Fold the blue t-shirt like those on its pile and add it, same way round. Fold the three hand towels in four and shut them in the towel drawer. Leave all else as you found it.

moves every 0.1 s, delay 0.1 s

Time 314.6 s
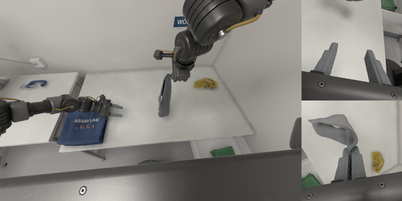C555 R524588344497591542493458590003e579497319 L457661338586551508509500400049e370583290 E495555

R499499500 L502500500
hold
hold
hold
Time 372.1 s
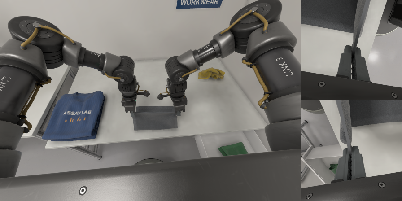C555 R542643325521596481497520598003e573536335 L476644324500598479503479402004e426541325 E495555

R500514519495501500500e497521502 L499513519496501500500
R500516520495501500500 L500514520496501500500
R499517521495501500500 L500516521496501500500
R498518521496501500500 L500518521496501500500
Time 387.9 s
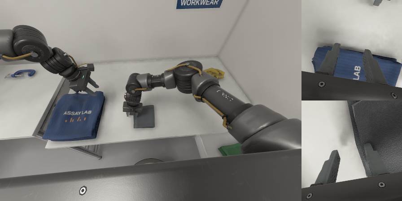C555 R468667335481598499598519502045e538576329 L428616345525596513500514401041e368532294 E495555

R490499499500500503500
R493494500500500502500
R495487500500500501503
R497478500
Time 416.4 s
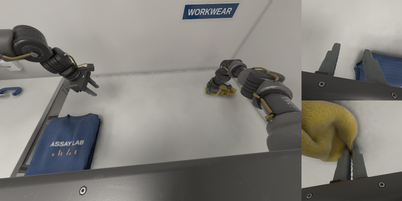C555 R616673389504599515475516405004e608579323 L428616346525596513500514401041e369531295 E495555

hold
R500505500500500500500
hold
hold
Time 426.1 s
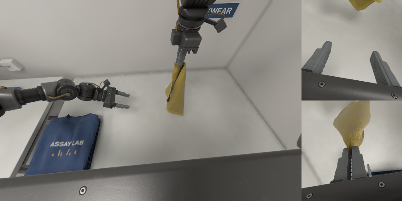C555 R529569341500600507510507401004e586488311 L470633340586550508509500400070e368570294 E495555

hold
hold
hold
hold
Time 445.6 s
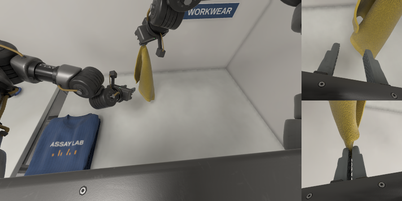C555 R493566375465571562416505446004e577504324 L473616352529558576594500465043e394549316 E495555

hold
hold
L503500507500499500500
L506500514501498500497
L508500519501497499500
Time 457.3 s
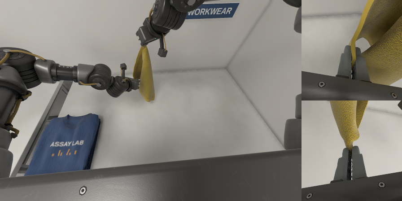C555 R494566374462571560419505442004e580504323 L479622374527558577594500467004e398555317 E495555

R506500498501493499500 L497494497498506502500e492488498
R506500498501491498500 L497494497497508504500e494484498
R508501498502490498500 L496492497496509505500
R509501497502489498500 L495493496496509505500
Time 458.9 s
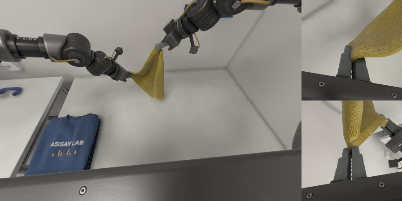C555 R510569370444572541457517411004e607513319 L473608368539576552571511430004e391533312 E495555

R514503497503492499500 L498486495498508510500
R514504496503492499500 L499486495499508511500
R515505497503492499500 L499485495499508511500
R515505497503491498500 L499485495499508511500
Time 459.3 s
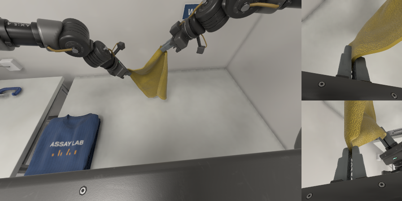C555 R516570369441572537468521408004e614515316 L472602366534582545560518422004e395523312 E495555

R515506497503491498500 L498484495499508511500
R514506497503491498500 L498485494499508511500
R514506497503492499500 L498485494499508510500
R514505497503492499500 L499485494499508510500
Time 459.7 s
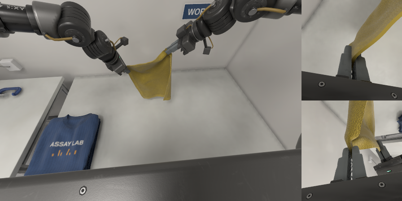C555 R521573368438572533479526406004e619518314 L472597364527587541548525416004e401515311 E495555

R514506496502492498500 L499485494498508511500
R513506496502492498500 L499485494498508511500
R513506497503492498500 L499486495499508510500e518478496
R512505498503492499500 L498487495499508510500e517480496
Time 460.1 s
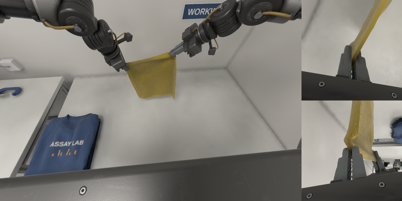C555 R526574367437572529488528405004e622520312 L471592362520591537537528411004e405510311 E495555

R511505498503493499500 L498488496500506510500e518482496
R510505497503494499500 L498488496500505510500
R511505498503494499500 L499489496501505510500
R511504498503495499500 L498489496501505510500
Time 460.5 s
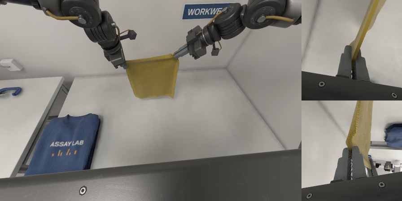C555 R530577366435571526498533405004e626523309 L471587361510593535524532408004e413501309 E495555

R511505498503495499500 L498490496501504509500
R511505498503496498500 L497490497501504509500
R511505499502496498500 L497491497501504509500
R510505499502496498500 L496491497501504509500
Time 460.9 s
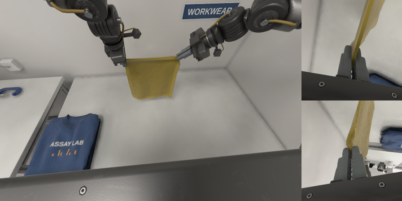C555 R533578365433571524504536407004e628524308 L471583359503593536516535408004e418498308 E495555

L496495497501502507500
R507502500
L495500500
hold
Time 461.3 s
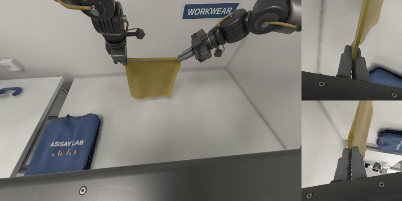C555 R534580364432570522509537408004e629525308 L472581358497593537509537408004e422495307 E495555

hold
hold
hold
hold
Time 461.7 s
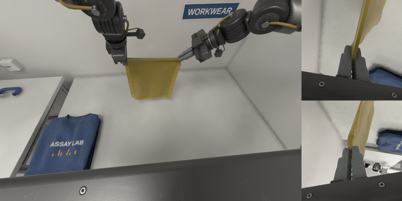C555 R535580364432570522509537408004e630525308 L472581359497593537509538408004e423495307 E495555

hold
hold
hold
hold
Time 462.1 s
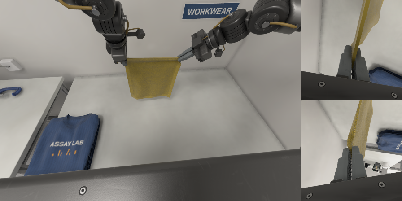C555 R535580364432570522509537408004e630525308 L472581359497593537509538408004e423495307 E495555

hold
hold
hold
hold
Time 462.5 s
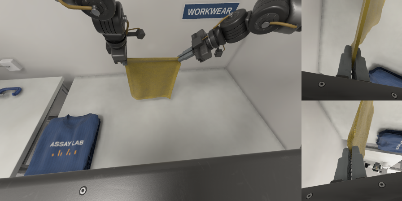C555 R535580364432570522509537408004e630525308 L472581359497593537509538408004e422495307 E495555

hold
hold
hold
hold
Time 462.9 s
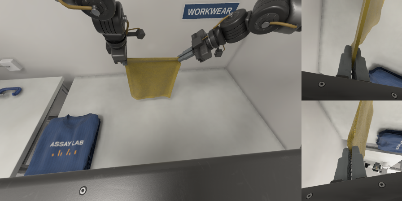C555 R535580364432570522509537408004e630525308 L472581359497593537509538408004e423495307 E495555

R502503505501501498500e498496501 L497502504
R500506509e495497504 L498504508501500501500
R499509513501501498500e493500507 L498507512
R499509514501501499500e494503507 L498508513502500500500
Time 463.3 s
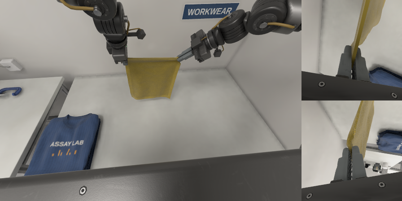C555 R534580366433570522509538408004e629525309 L472582360497593538509538408004e423496308 E495555

R499509515502501499500e494503507 L498508515502499500500
R500508515e493503507 L498508515
R500509516503501499500e493504507 L497508516502499500500
R500510518e494505507 L496510517502500500500
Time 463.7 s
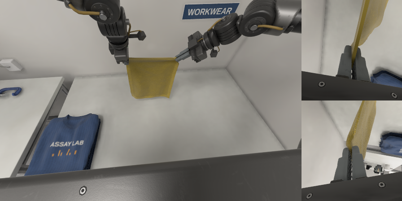C555 R533584372433570524509540409004e625527312 L472585366496592539509540409004e425500310 E495555

R500510518503501500500e494506507 L496511517503500500500
R500510517 L497511516
R500511513502501500500 L497511513503499501500
R501511508502500499500 L497511508
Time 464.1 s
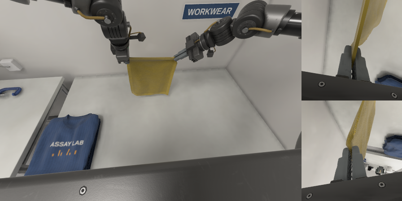C555 R533588377433569526509542410004e624529314 L471588371497591542509542410004e426502312 E495555

R502512502 L498512501501500500500
R502512496500501499500 L499512495
R502513489 L499514489499500500500
R503514485498501500500 L500515485
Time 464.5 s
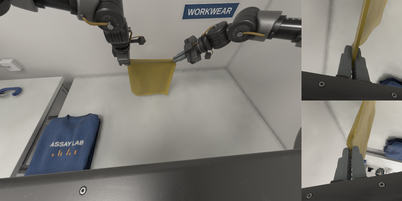C555 R532593378433569526509543410004e623532315 L471593372496590543508543410004e426506314 E495555

R504515481 L501515481498500500500
R504515480498500499500 L501515479e498502501
R503515479498500499500 L500515479497499499500e498502501
R503515478497500499500 L500516478497499500500
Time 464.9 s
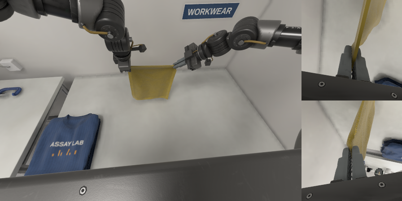C555 R533598371433570525509541409004e626535313 L472599365496591541508541409004e425507314 E495555

R503516476496501499500 L500516476496499500500
R504516475496501499500 L501516474496500500500
R504516473496501499500e508503493 L502516472496500499500
R504516471496500499500 L501516471496500499500
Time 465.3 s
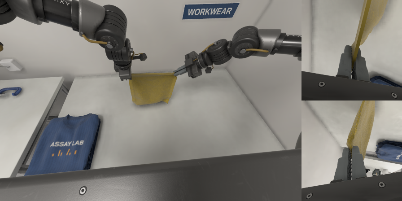C555 R534603364433571522509537408004e629537311 L472604358496593537509537408004e425508315 E495555

R504516470496500499500 L501517470496500500500
R504516469496500499500 L501517469496500500500
R505517469496500499500 L502518469496500500500e504505503
R505517470496500499500 L502517469496499499500
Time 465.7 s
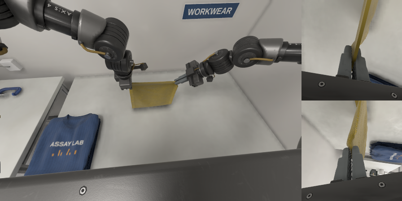C555 R535610351433572519509532406004e633540308 L474610346497595532509533406004e426511317 E495555

R504518470496500499500 L502517469496499500500
R504518470496501499500 L501517470496499500500
R504517471496501499500e506505494 L501518471496500500500
R504517471495500499500e505506495 L501518471495500499500
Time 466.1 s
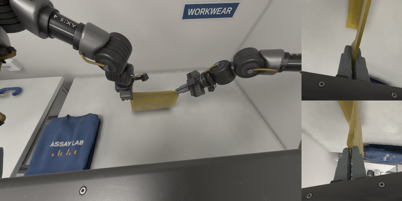C555 R536615342433573516509529405004e636543306 L475616336497596529509529405004e428513318 E495555

R504518471495500498500e505506496 L502518470495500499500
R504519471495500498500 L502518470495500499500
R504519471495500499500 L502519470495500500500
R504518472495500499500 L501519471495500500500
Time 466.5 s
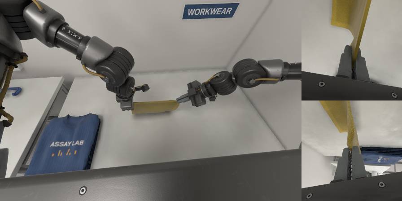C555 R537623330434575511509523403004e638547304 L476624324498597523509523403004e431519320 E495555

R504519471495500499500 L501519471495499500500
R504519471495501499500 L501519471495499500500
R504519471495501499500 L502519470495500499500e510515505
R504519471495500499500 L502519470495500499500
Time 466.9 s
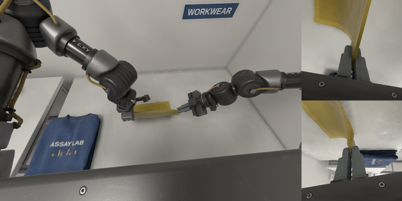C555 R538629321434575507509518402004e639551302 L477630315498598518510518402004e434524322 E495555

R504519471495500499500 L502519470495500499500
R504520471495500498500e501511498 L502520471495500500500
R504519471495500498500e502510498 L502520471495500500500
R503518473495500499500e501514496 L501519472495500500500
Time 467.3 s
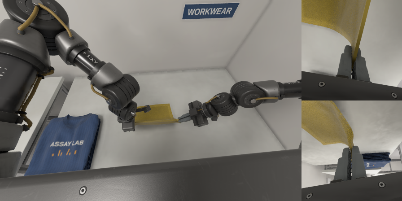C555 R539636310435576503509512401004e640556300 L478637305499599512509512401004e438530323 E495555

R502513481 L500512480
L500505490
hold
R501500500
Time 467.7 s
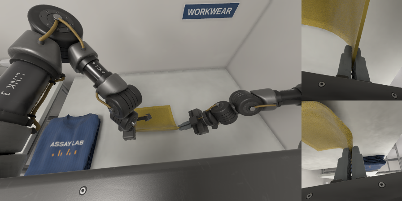C555 R539641303435576500510508401004e641560299 L478642297499600508509508401004e442536324 E495555

hold
hold
R500497505498500499500 L499498503497499499500
R499494511495500498500 L498496508495499499500
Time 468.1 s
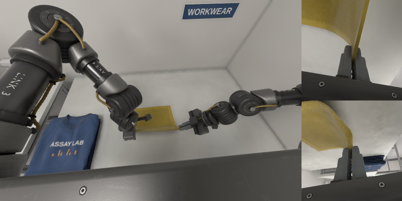C555 R540641303435576499510507401004e641560299 L478642297499600508509508401004e442536324 E495555

R498493517493500497500 L497494514493500499500
R497494519492501497500 L496495516492500499500
R497495518492501498500 L496496516492500499500
R498496518493500498500 L497497516493500499500
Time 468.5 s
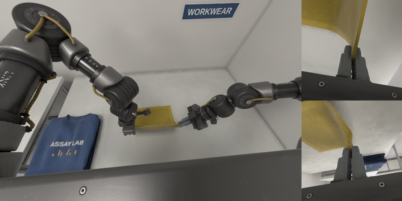C555 R539639309437577493509499400004e637556304 L478640302500600499509499400004e432535324 E495555

R499498519493500498500 L497499517493500500500
R498501520494500497500 L497501518494499500500
R498504520494500497500 L497504519494499499500
R498506520495500498500 L496505519495500499500e492503499
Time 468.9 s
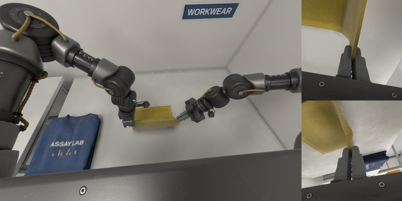C555 R538638315438577488509492401004e634554308 L477639308500600492509492401004e427535324 E495555

R498507520495500498500 L496507519494500499500
R498509520494500498500e484500514 L497508519495500500500
R498510521494500497500e481499516 L497510519494500499500
R498512521494500497500e482502514 L497512520495500499500
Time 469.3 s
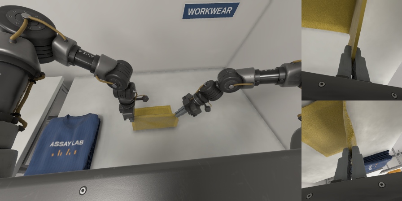C555 R537640322439578482510485402004e629554313 L476641315501599485509485402004e425536324 E495555

R498512521495500498500e482504515 L496513520494499499500
R498512520495500498500e482505514 L496512519495499500500
R498512521495500498500e480503514 L496512519495500500500
R498515520495500497500 L496515519496500500500
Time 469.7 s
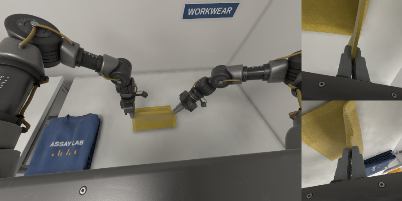C555 R536645330441577477510478403004e622555318 L475646322502597478509478403004e425540324 E495555

R498517521495500497500 L496517520496500499500
R497518521496500496500 L496518520496500499500
R497520521496500496500 L496519520496500500500
R498520520496500497500 L496520519496500500500e510526501
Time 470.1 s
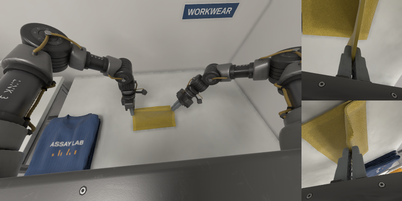C555 R535651337443577472510472404004e614558323 L474651330503596472509472404003e428546325 E495555

R499520519496500497500 L497520517496499500500
R499519518496500497500 L497520516496499500500
R498518516497500497500 L497518515497500500500e514524499
R499517514498500497500 L497517514498500500500
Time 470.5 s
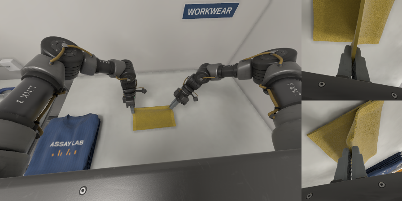C555 R534659345446578467509466406004e603564328 L473659337503594467509466406003e434556325 E495555

R500516513498500498500 L498516512498500500500
R500515511498500498500 L498515511
R500514511498500498500 L498515510498500500500e516519496
R500513510 L497514509e514521496
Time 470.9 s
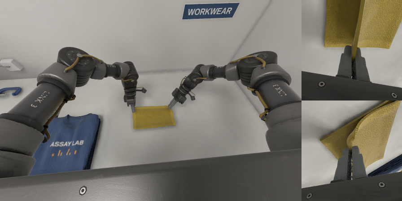C555 R533664349447578465509464407004e597567330 L473664341504593464509464407003e439562325 E495555

R500510507 L498510506
R500506503499500499500 L498505503
hold
R501500500
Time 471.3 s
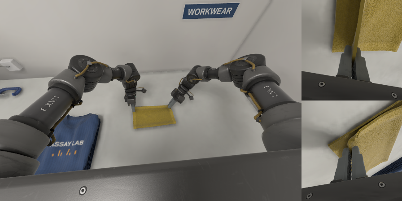C555 R533668352448578464509463407004e592570331 L472668344504593463509463408003e443567324 E495555

hold
R501500500501500499510 L498501500501500500505
R501500501504499497505 L498501501503500501500
R501500502507499496511 L498501502507500501508
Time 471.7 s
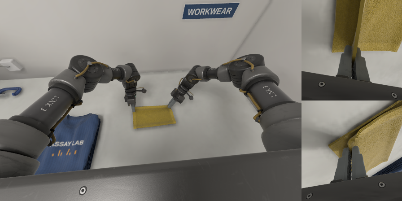C555 R533668352448578464509463407004e592570331 L472668344504593463508463407007e443567324 E495555

R500499504509499496500 L499501503509500501500
R501499504509499496515 L499500504510499500508
R501499506509498496500 L499500504509499500500
R501500506509498495507 L499500505509500501507
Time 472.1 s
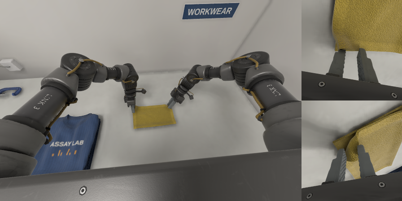C555 R533668354454584473508473404023e594567331 L471669345503597474509474404023e435565325 E495555

R500500507509499495500 L499500506509500501500
R500500507509499495500 L500500507509500501500
R501501509509499495500 L499500508509500501500
R500501511508499495500 L500501510508500501500
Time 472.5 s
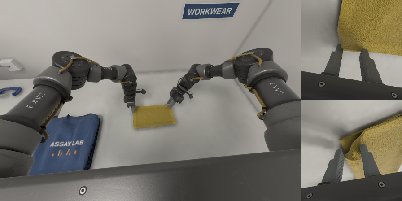C555 R534668356459589481509483402030e594565331 L471669347502599484510484402030e432564325 E495555

R500501513508500495500 L499501513507500500500
R499501516508500495503 L499502515506500500503
R500501516508500495500 L498502516506500500500
R499501516508499495503 L499502515507500501504
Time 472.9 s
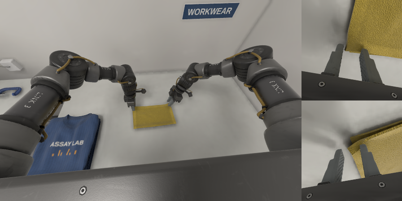C555 R534668361465593490508493401031e592563332 L471669352501600494510494401030e431564325 E495555

R500501513508500494500 L498501514507500501500
R500499511508499494500 L499499511507500501500
R501493508506498495500 L498494508505500500500
R501486506505496495504 L499487505504500500504
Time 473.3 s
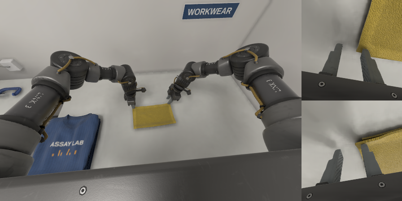C555 R534669366472596500510503401034e589561333 L470669357500600503510503401034e431563325 E495555

R501478504504495495500 L498479504503500500500
R501473503503495495500 L498474503503500501500
R502473502503495495500 L497471503e492477500
R501477501503493495503 L497472501502500500500e493476502
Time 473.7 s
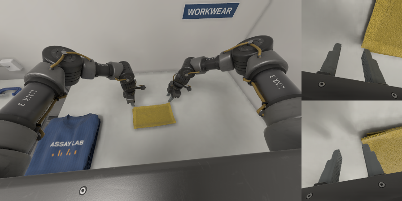C555 R534662368478597503515507401038e588555334 L470663359500600507510507401038e428559325 E495555

R502485499503489496500e501491501 L497474500502500498500
R502490497502484497500e503498500 L496477499502500497503
R502492494501481498500 L495479498501500497500
R502493491501480498500 L494479498500501497500
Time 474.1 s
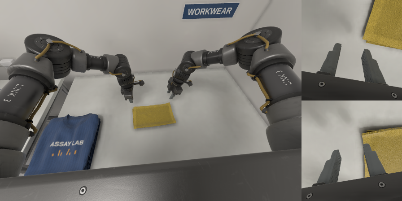C555 R535655368482598504531510406041e588550334 L468652359502599510510510401039e422549325 E495555

R503494488501480497500 L492479497500501497500
R503495486501480497503 L490479496501501497500
R503495485501480497500e504494500 L489479494501500497500
R504495485502481498500e507497498 L488479494501500497500
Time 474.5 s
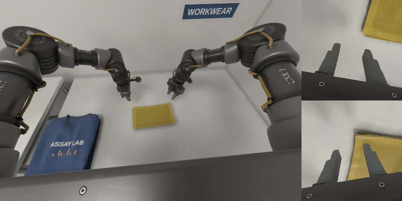C555 R536653364485599501552509415041e588547334 L466645358505599511509510401041e417545324 E495555

R504496484502481498500e505498498 L487480493501500496500
R503498484501480498500e502495499 L486480493501501496500
R502498485501480497500e499495500 L484480492
R501498487501480497500e501499500 L482480491500500497500
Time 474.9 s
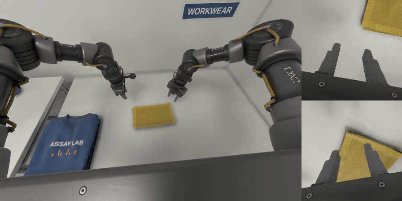C555 R537650357488599500575509434044e589544334 L460636355510599513509512401041e404538319 E495555

R502499488502481499500e504501499 L481481490500500497500
R502502488502481500500e505501499 L480482489501500496500
R501502489502482501500e504499499 L479481489501501497500
R501503488502482501500e502500499 L477482487501501497500
